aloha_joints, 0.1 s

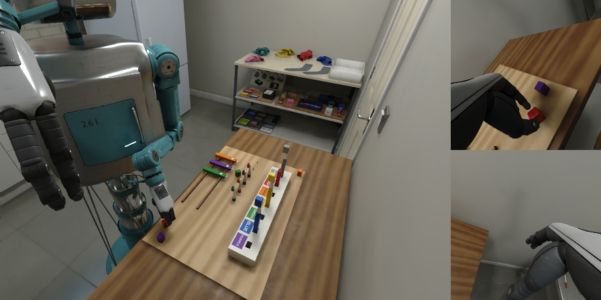R joints 105 12 -53 67 54 -107 42, 565 -100 554, 0 0 -100, 100 0 0, 96, tips 15 -12 123, 21 106 124, 4 106 125. L joints -5 5 -41 118 -27 -82 44, 328 65 46, 0 0 -100, -100 -10 0, 12, tips 15 -28 124, 15 -66 126, 6 -44 74. Torso joints 442. Base. Camera 840 -67 732, -64 47 -61, 58 82 3
[-0.095, 0.090, -0.713, 2.058, -0.476, -1.428, 0.766, 0.12, 0.015, -0.028, 0.124, 0.015, -0.066, 0.126, 0.006, -0.044, 0.074, 1.841, 0.202, -0.922, 1.162, 0.948, -1.863, 0.728, 1.00, 0.015, -0.012, 0.123, 0.021, 0.106, 0.124, 0.004, 0.106, 0.125, 0.442, 0.000, 0.000, 0.000]

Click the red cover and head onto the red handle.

[-0.073, 0.129, -0.743, 2.031, -0.458, -1.416, 0.823, 0.06, 0.015, -0.032, 0.124, 0.015, -0.060, 0.126, 0.006, -0.044, 0.074, 1.842, 0.202, -0.922, 1.161, 0.948, -1.864, 0.728, 1.00, 0.015, -0.012, 0.123, 0.021, 0.106, 0.124, 0.004, 0.106, 0.125, 0.442, 0.000, 0.000, 0.000]
